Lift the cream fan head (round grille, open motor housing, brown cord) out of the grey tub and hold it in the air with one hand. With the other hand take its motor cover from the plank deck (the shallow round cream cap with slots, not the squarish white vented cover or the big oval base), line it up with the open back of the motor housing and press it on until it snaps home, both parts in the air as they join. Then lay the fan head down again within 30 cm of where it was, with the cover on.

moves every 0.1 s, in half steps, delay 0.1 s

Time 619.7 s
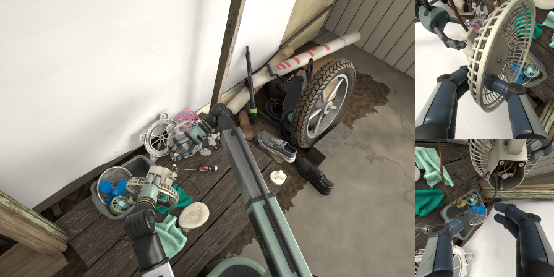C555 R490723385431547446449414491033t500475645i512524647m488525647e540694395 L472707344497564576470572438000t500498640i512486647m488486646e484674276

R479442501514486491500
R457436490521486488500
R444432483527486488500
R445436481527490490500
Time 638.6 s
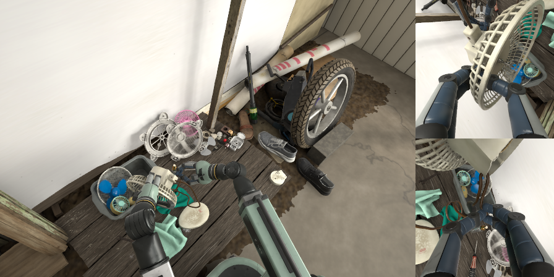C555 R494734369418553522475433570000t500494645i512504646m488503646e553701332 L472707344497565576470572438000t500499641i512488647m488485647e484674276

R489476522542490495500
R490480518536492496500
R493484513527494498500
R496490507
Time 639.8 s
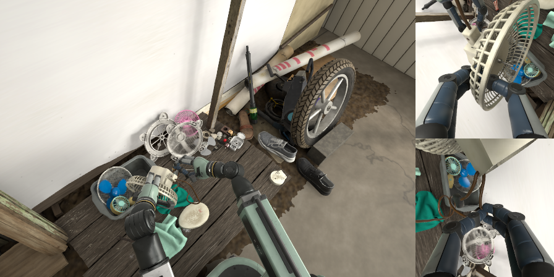C555 R492730373418549530470419550000t500494645i512504646m488503646e552701332 L472707344497564576470572438000t500499640i512488647m488485646e484674276

Rt500521485i500485490m500484490
Rt500496497i500508498m500508498
Rt500477500i500524500m500525500
Rt500473501i500527501m500528501
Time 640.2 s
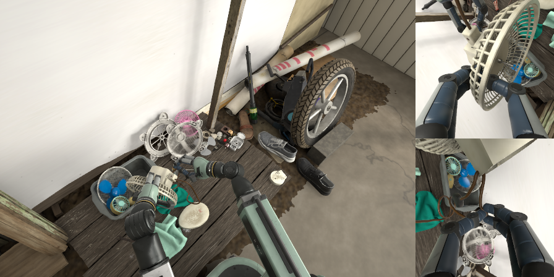C555 R492730373418549530470419550003t500490643i512511645m488509644e552701332 L472706344497564576470572438000t500498640i512488647m488485646e484674276

Rt500473502i500524502m500527502
Rt500486501i500509501m500511501
Rt500493500m500502500
Rt500502500i500499500m500498500
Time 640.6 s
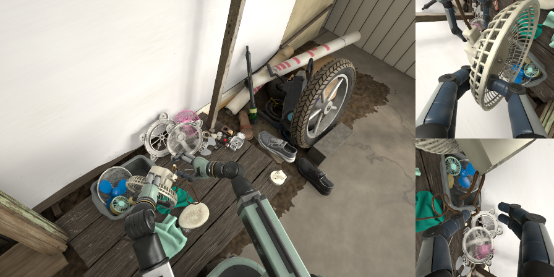C555 R492730373418549530470419550051t500464645i512531647m488532646e552701332 L472706344497564576470572438000t500498640i512488647m488485646e484674276

Rt500504500
Rt500505500 Li500528483m500523488
Ri500499500
hold
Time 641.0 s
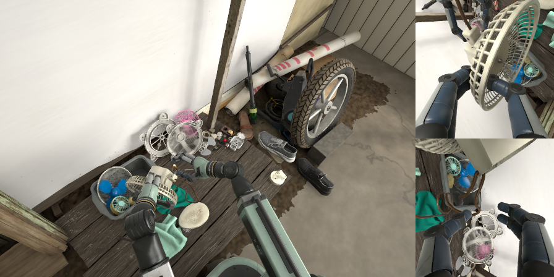C555 R492730373418549530470419550045t500468645i512531647m488530646e552701332 L472706344497564576470572438000t500499640i512488647m488485646e484674276

hold
R500496498
R505494497500498500500
R511490496499496498500
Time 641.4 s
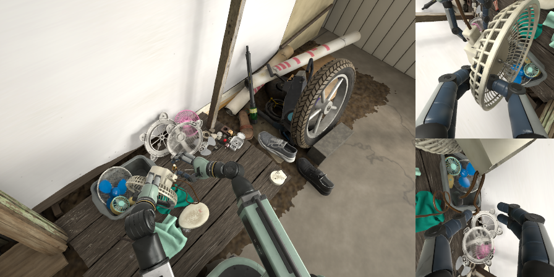C555 R492730373418549530470419550044t500469645i512530647m488530646e552700332 L472706344497564576470572438000t500499640i512488647m488485646e484674276

R522484493497492497500
R529480490495492497500
R525476489497492495500
R516476491500490492500
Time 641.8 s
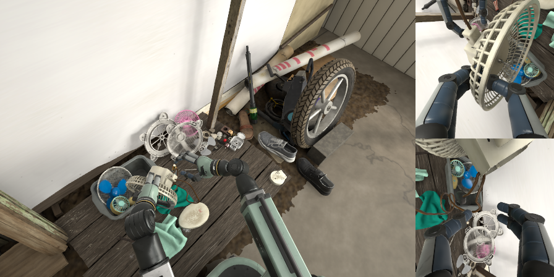C555 R496727371418551525466420550044t500469645i512530647m488530646e555697333 L472706344497564576470572438000t500499640i512488647m488485646e484674276

R505474495499484485500 Lt500477483m500522489
R497476497496478481500
R492474498495472478500
R490474500493468476500
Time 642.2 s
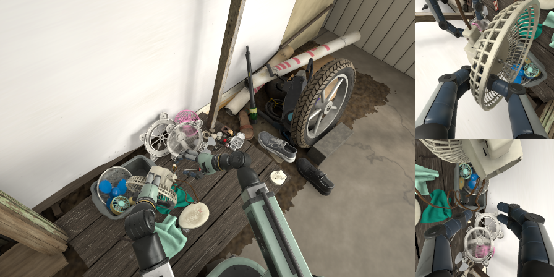C555 R497723370421560514452426546044t500469645i512530647m488530646e553690338 L472706344497564576470572438000t500498640i512488647m488485646e484674276

R490474500493466476500
R490474500493468476500
R492478498492474482500
R492484498495482487500
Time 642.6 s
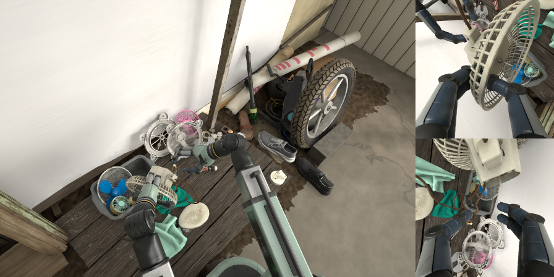C555 R495719370430571497434436538044t500469645i512530647m488530646e547681349 L472706344497564576470572438000t500498640i512488647m488485646e484674276

R496490499497490493500
R498494500499496496500
hold
hold
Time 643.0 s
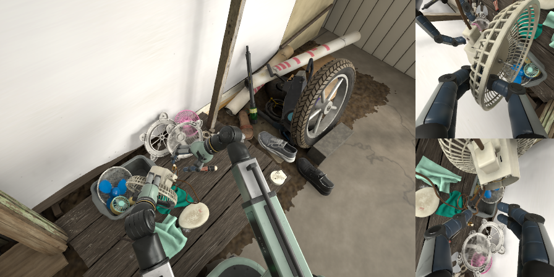C555 R495718370432573493430439536044t500469645i512530647m488530646e545679351 L472706344497564576470572438000t500498640i512488647m488485646e484674276

hold
R500502498495502503500t500503500i500497500m500498500
R501504496490506508500t500515496i500488497m500489497
R503508495484514515500t500505499i500495499m500496499
R504512493479518518500t500517495i500486496m500486497
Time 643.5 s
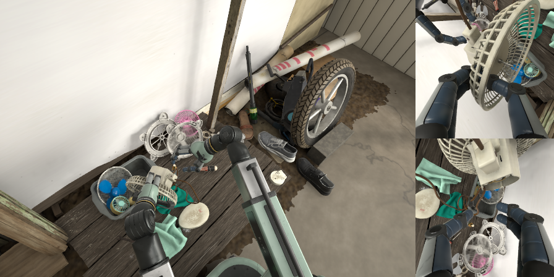C555 R495719369430571492432438540030t500477643i512524645m488525645e547681351 L472706344497564576470572438000t500498640i512488647m488485646e484674276

R505516489475522521500t500494503i500504502m500503502
R505516489472522522500t500492503i500506502
R507516489470522522500
R505516489470522522500
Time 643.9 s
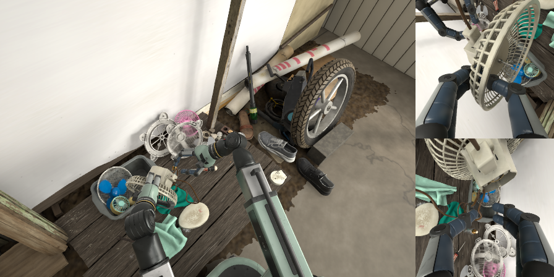C555 R495722368421560491447438558034t500474645i512525646m488525646e553689349 L472706344497564576470572438000t500498640i512488647m488485646e484674276

R505516489470524522500
R505516489472524522500 Li500529482m500521490
R505518487472522522500
R505518489472522522500
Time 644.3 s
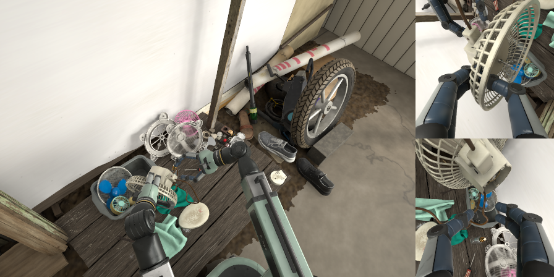C555 R496725366412547494465444575038t500472646i512527647m488526647e558698345 L472706344497564576470572438000t500498640i512488647m488485646e484674276

R500516490475520521500
R496516491477518519500
R483514492485514513500
R475514494490508508500
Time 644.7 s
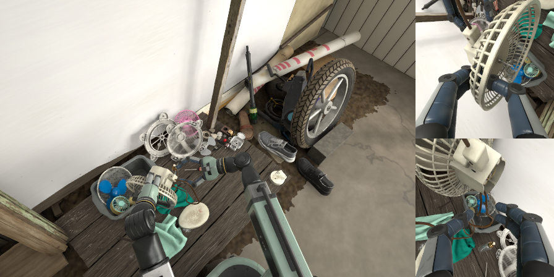C555 R496728364406535498481453586038t500472646i512527647m488526647e560706341 L472706344497564576470572438000t500498640i512488647m488485647e484674276

R468512497
R469510499
R476506498
R482504498
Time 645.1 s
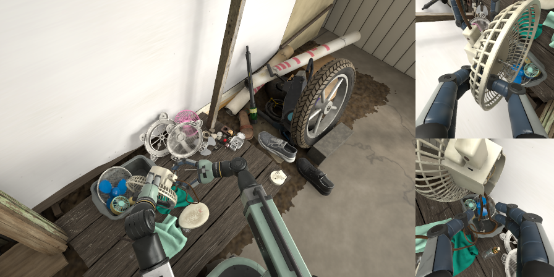C555 R490730364405533499484456588038t500472646i512527647m488526647e556708340 L472706344497564576470572438000t500498640i512488647m488485647e484674276

hold
hold
hold
hold
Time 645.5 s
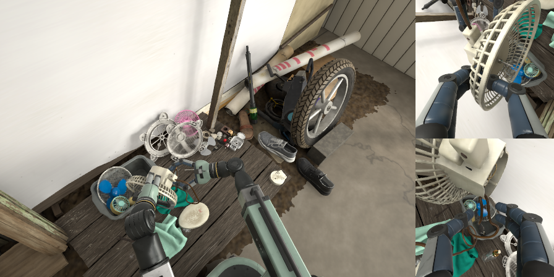C555 R489731364405533499484455588038t500472646i512527647m488526647e555709340 L472706344497564576470572438000t500498640i512488647m488485647e484674276

hold
Rt500506500i500495500m500495500
hold
Rt500506500i500495500m500495500
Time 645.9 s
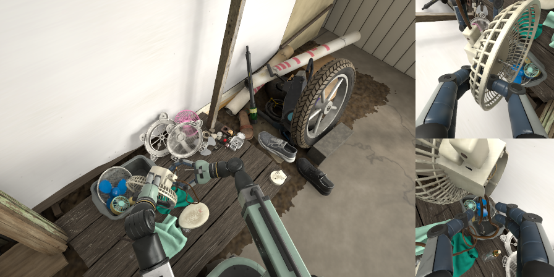C555 R489731364405533499484455588033t500475646i512525647m488524647e555709340 L472706344497564576470572438000t500498640i512488647m488485647e484674276

Rt500506500i500495500m500495500
Rt500506500i500495500m500495500
Rt500506500i500495500m500495500
Rt500506500i500495500m500495500
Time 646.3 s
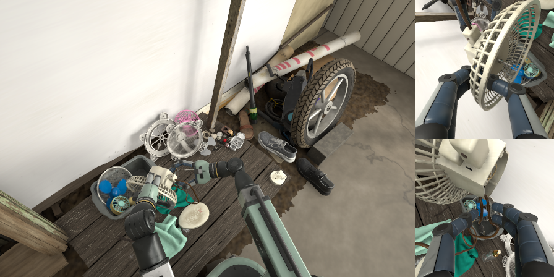C555 R489731364405533499484455588020t500482646i512519647m488519647e555709340 L472706344497564576470572438000t500498640i512488647m488485647e484674276

Rt500506500i500495500m500495500
Rt500506500i500495500m500495500
Rt500506500i500494500m500495500
Rt500506500i500494500m500494500
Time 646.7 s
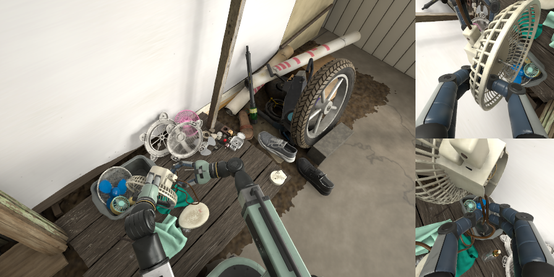C555 R489731364405533499484455588009t500488646i512514647m488513647e555709340 L472706344497564576470572438000t500498640i512488647m488485647e484674276

Rt500507499i500493499m500494499
Rt500503499i500492499m500493499
Ri500494498m500492498 Li500530481m500520491
Rt500512495i500491496m500492497
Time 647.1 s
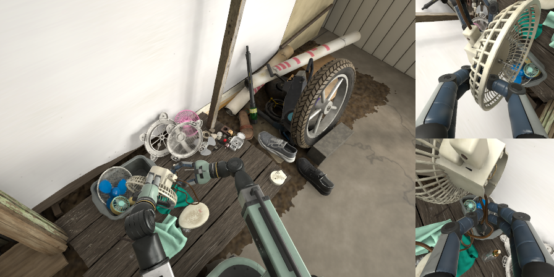C555 R489731364405533499484455588006t500488648i512512649m488511648e555709340 L472707344497565576470572438000t500498640i512488647m488485647e484674276

Rt500527486i500481490m500482491
Rt500537475i500471484m500473484
Rt500539472i500469482m500470482
R500498500t500537473i500471483
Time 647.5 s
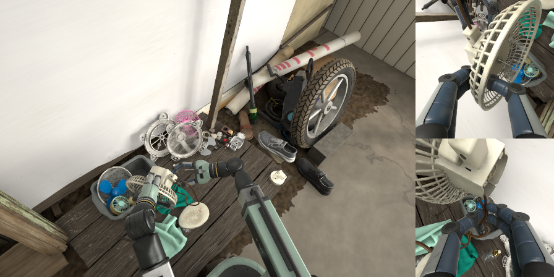C555 R489731364405533499484455588000t500492646i512509647m488510647e555709340 L472707344497565576470572438000t500499640i512488647m488485647e485675276

Rt500536474m500471484
hold
Ri500473484
hold
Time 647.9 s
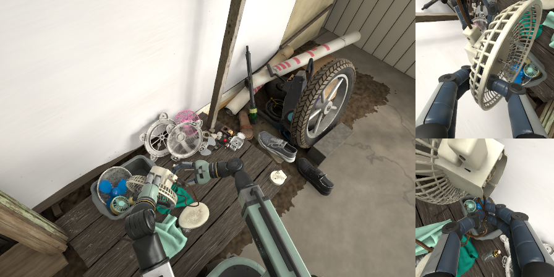C555 R489731364405533500484455588000t500493646i512508646m488510647e555709340 L472707344497565576470572438000t500499640i512488647m488485647e485674276

hold
hold
hold
hold
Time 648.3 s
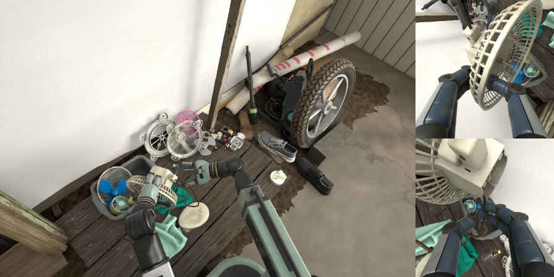C555 R489731364405533500484455588000t500493646i512508646m488510647e555709340 L472707344497565576470572438000t500499640i512488647m488485647e484674276

hold
hold
hold
hold
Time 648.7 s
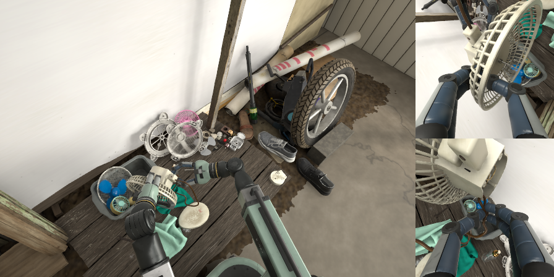C555 R489731364405533500484455588000t500493645i512508646m488510647e555709340 L472707344497565576470572438000t500499640i512488647m488485647e485675276

hold
hold
R500496502507498497500
R501492504515496495500
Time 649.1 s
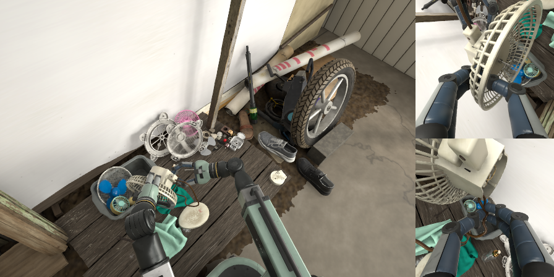C555 R489731364405533500484455588000t500493645i512508646m488510647e555708340 L472707344497565576470572438000t500499640i512488647m488485647e485675276

R500488508527492492500
R500484510533490489500
R499482512538490488500
R499480512540488489500
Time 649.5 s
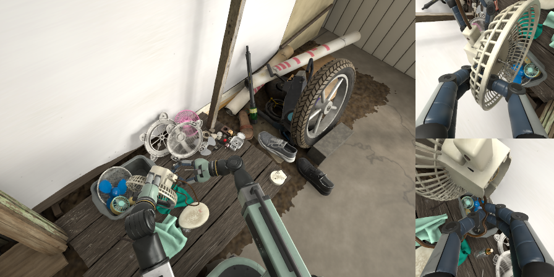C555 R489729365407538501477442579000t500493645i512508646m488509647e554704341 L472706344497564576470572438000t500498640i512488647m488485647e484674276

R499478512540488489500
R499478514540488489500
R498476516539488491500
R498476516539486491500
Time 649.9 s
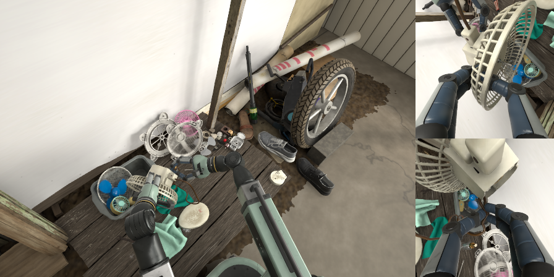C555 R488726367410544504468427560000t500494645i512508646m488509646e552699341 L472706344497564577470573438000t500498640i512488647m488485647e484675276

R498476516539486491500t500534475 Li500531480m500519492
R499476514537488490500
R499476514535488490500
R497476514533488491500
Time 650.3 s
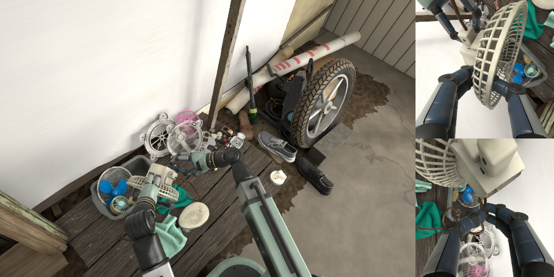C555 R488722370412547508459417539000t500494645i512508646m488508646e551694342 L472706344497564577471573438000t500498640i512487647m488486646e485675276

R497476514531488491500
R497476514530490493500 Lt500477482i500532479m500517493
R497478514530490493500
R497478514528490494500
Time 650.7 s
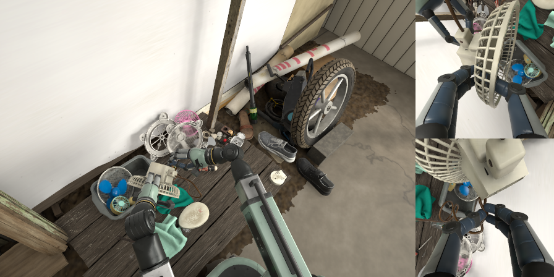C555 R488719373414550511452414519000t500495645i512507646m488508646e549690342 L472706344497564577471573438000t500499641i512486647m488487646e485675276

R497480512524492493500
R499482512522492495500
R500482510519494496500 Li500534478m500515494
R500484510517494496500
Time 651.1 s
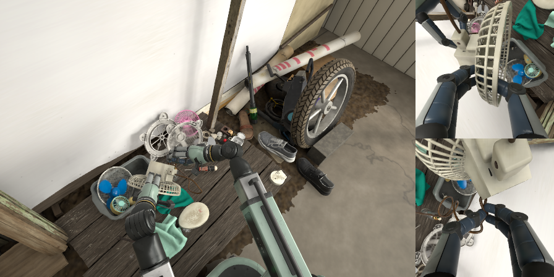C555 R487716374415551514448414503000t500495645i512507646m488507646e548687343 L472706345496564577471573438000t500499641i512485647m488487646e485675276

R500486510515496495500
R500488510515496497500
R500488510513496497500
R500490508511496498500
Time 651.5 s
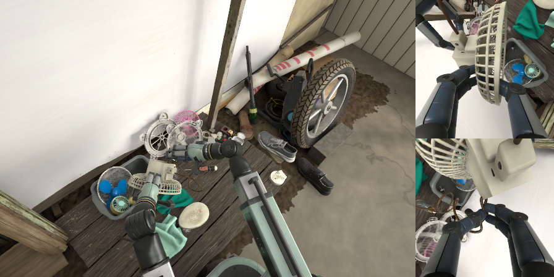C555 R487714375416552516447416493000t500495645i512507646m488507646e547686343 L472706345496563577471573438000t500499641i512485647m488487646e485675276

hold
hold
hold
Li500536477m500514495
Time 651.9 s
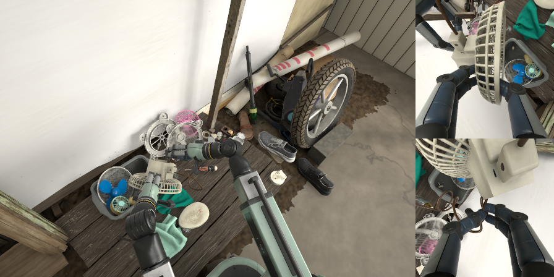C555 R486713376416552516446416489000t500495645i512507646m488507646e547685343 L472706345496563577471573439000t500499641i512484647m488487646e485675276

hold
R503494507
hold
R502494509
R502494511
R503492513
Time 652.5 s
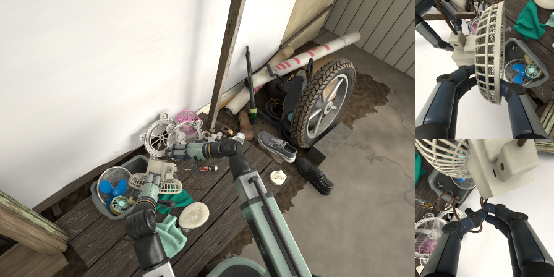C555 R486713376416552516446416489000t500495645i512507646m488507646e547685343 L472706345496563578471574439000t500499641i512484648m488487646e485675276

R503492513
R503492513
R503492513
R505492513 Li500537476m500513495
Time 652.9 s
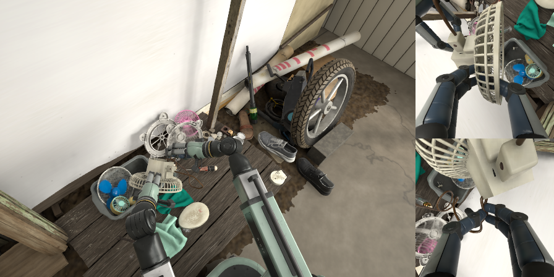C555 R486712377416552516446416489000t500495645i512507646m488507646e547684344 L472706345496563578471574439000t500498640i512483648m488487646e485675276

R505492515
R505492515
R504492517 Lt500478483i500531484m500522487
R504492517
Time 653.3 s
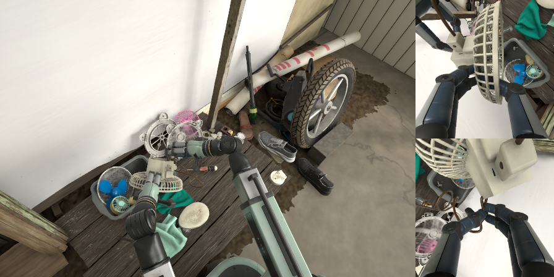C555 R486711377416552516446416489000t500495645i512507646m488507646e547684345 L473706346496562578472574439000t500498640i512483648m488487646e485675276

R504492517
hold
R507494516
R507494516
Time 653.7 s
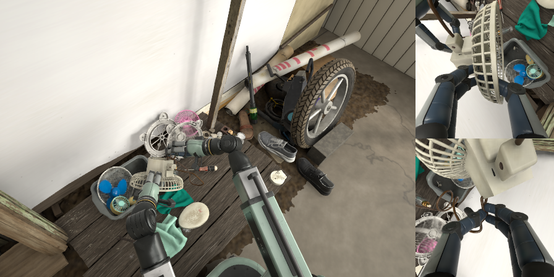C555 R486711378416552516446416490000t500495645i512507646m488507646e547683346 L473706346496562578472574439000t500498640i512482648m488487645e485675277

hold
hold
hold
hold
hold
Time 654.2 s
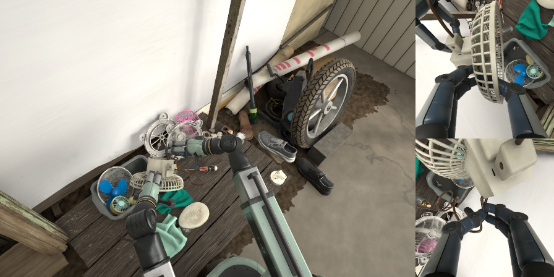C555 R486711378416552516446416490000t500495645i512507646m488507646e547683346 L473706346496562578472574440000t500498640i512482648m488487645e485675277

R505498515
R503498515
R501500515
R501500515
R501502515
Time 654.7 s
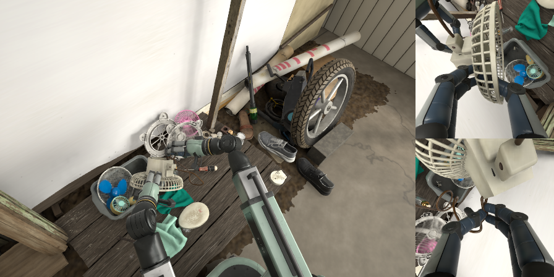C555 R486711378416552516446416490000t500495645i512507646m488507646e546684346 L473706346496562578472574439000t500498640i512482648m488487645e485675277

R501502515
R501502515
R501502515
R501502515
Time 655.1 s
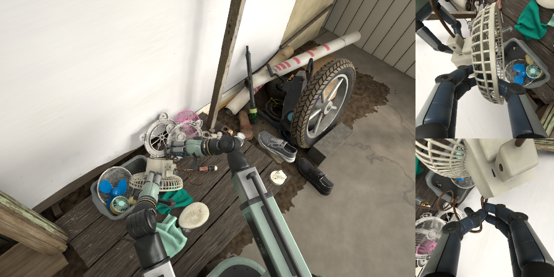C555 R485712378416552516446416490000t500495645i512507646m488507646e546685346 L473706346496563578471574439000t500498640i512482648m488487645e485675277

R500502516
R500502516
R501502515
R503502515
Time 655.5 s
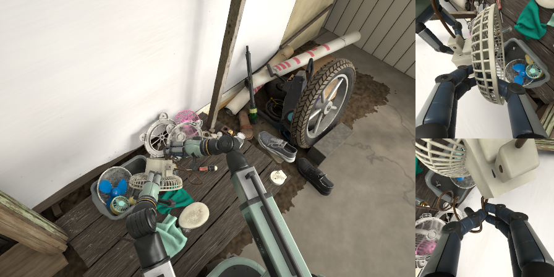C555 R484713379416552515446416490000t500495645i512507646m488507646e545685347 L473707346496563578471574439000t500498640i512482648m488487645e485675277

hold
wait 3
R507498514
R507496516
R509494516
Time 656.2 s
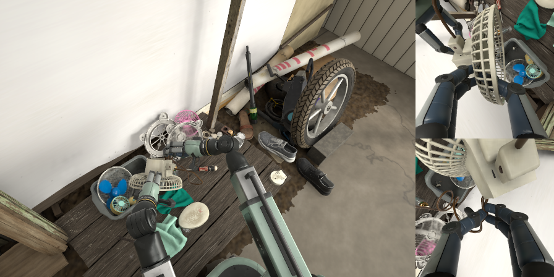C555 R484713379416552515446416490000t500495645i512507646m488507646e545685347 L473707346496563577471573439000t500498640i512482648m488487645e485675277

R510494519
R510494519
R510494519
R512494519
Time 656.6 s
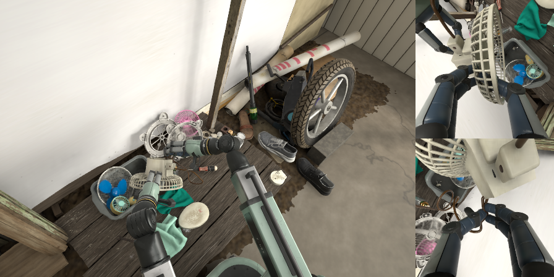C555 R485713379416552515446416490000t500495645i512507646m488507646e546685347 L473706346496563578471574439000t500498640i512481648m488487645e485675277

R512494519
R512492519
R513492522
R513492522
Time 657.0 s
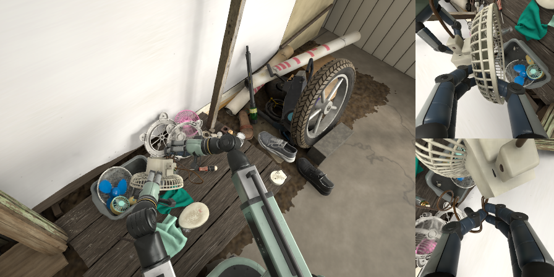C555 R485712379416552515446416490000t500495645i512507646m488508646e546684347 L473706346497563578471574439000t500497640i512481648m488487645e485675277

R513492522
R513492522
R513492522
R515492524
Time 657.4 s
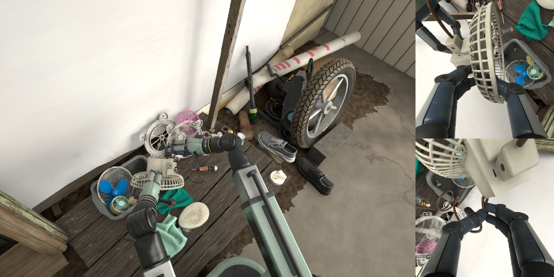C555 R486711380416552515446416489000t500495645i512508646m488507646e547684348 L473706347497562578471574440000t500497640i512480648m488486645e485675277

hold
R513494524
R513494522
hold
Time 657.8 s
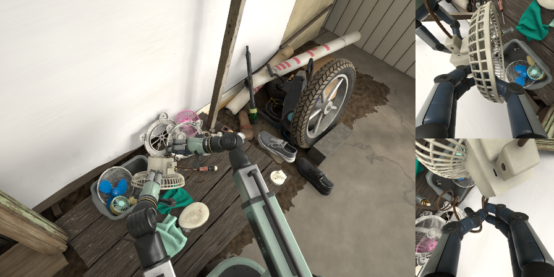C555 R486711380416552515446416489000t500495645i512508646m488508646e547683348 L473706347497562578471575440000t500496640i512479649m488485645e485675277

hold
hold
hold
hold
R510496519t500529480i500476487m500477487
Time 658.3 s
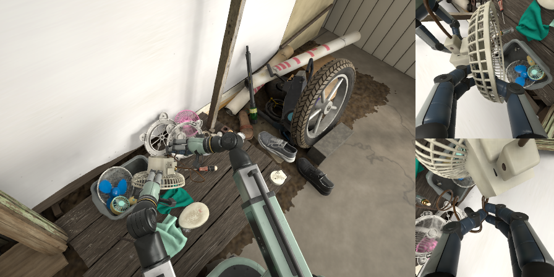C555 R487711380416552515446416489000t500495645i512508646m488508646e547683348 L473706347497562579471575440000t500496639i512479649m488485645e485675277

R509496516t500527483i500479489m500479489
R509496512t500524485i500481490m500481490
R509496512t500523486i500482491m500482491
R509496512t500522487i500483492m500483492
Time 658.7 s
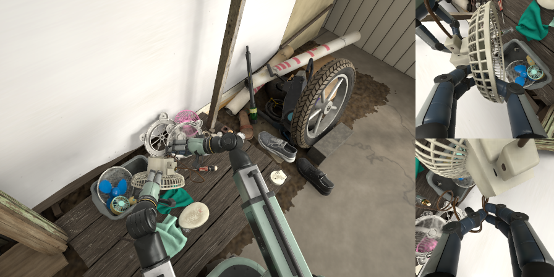C555 R487711379416552515446416489000t500495645i512508646m488508646e547683347 L473706346497562578471575440000t500496639i512479648m488486645e485675277

Rt500521488m500484492
Rt500520489i500484493m500485493
hold
hold
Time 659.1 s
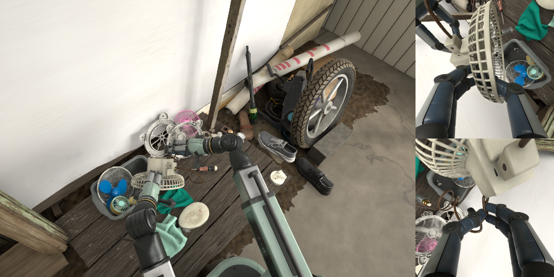C555 R487711379416552515446416489000t500495645i512509647m488508646e547683347 L473706346497562578471574440000t500496639i512479648m488486645e485675277

Rt500519489
Rm500486493
hold
Ri500484493
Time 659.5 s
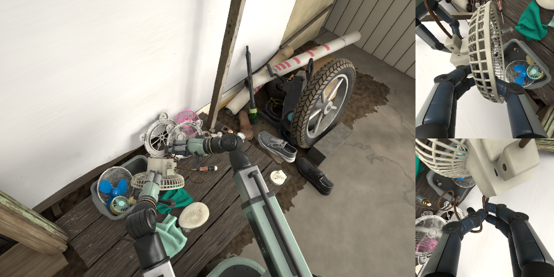C555 R487711379416552515446416489000t500495645i512509647m488508646e547683347 L473706346497562578471574440000t500496639i512479648m488486645e485675277

hold
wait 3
Rt500516492i500486494m500488495
Rt500514493i500488495m500489496
Rt500513493i500489495m500490496
